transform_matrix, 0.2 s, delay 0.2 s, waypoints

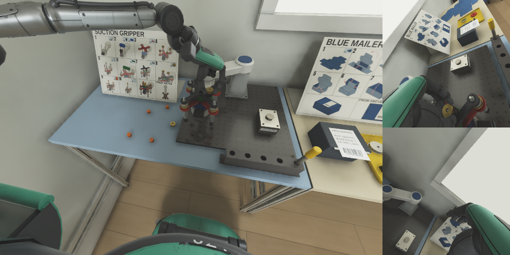R 477 -213 499, 0 -1 -100, 100 0 0, 96, tips 15 -12 123, 21 106 124, 4 106 125, -13 107 122, -28 104 102. L 516 37 189, 1 1 -100, -43 90 0, 17, tips 16 -31 124, 24 -62 125, 6 -64 125, -10 -41 57, -22 -41 52. Base. Head 11 45. Camera 138 16 482, 59 14 -80, 19 -98 -3
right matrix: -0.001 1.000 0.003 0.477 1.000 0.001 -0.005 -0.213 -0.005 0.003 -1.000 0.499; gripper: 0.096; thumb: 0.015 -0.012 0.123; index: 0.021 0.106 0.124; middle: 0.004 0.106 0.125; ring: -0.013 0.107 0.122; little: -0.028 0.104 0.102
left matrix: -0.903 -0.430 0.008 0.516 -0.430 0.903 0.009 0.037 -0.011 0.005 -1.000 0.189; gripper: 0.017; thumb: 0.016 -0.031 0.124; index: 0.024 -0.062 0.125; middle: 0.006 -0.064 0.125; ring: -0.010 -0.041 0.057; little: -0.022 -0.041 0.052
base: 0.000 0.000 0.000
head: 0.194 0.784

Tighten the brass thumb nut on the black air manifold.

right matrix: 0.000 1.000 0.000 0.478 1.000 0.000 0.000 -0.213 0.000 0.000 -1.000 0.498
left matrix: -0.932 0.361 0.004 0.519 0.361 0.932 0.003 0.037 -0.003 0.004 -1.000 0.189; gripper: 0.003; thumb: 0.014 -0.049 0.118; index: 0.023 -0.055 0.123; middle: 0.006 -0.056 0.122; little: -0.022 -0.042 0.051
